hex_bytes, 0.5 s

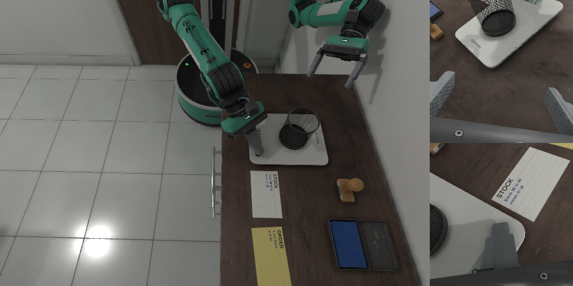R 118 567 273, 45 69 -56, -78 0 -63, 0. L 340 522 489, -43 56 -71, -61 40 68, 110. Camera 1427, 0 89 46, 100 0 0

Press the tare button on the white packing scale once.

78E7F7867800800800FFF8028027FA800800800000
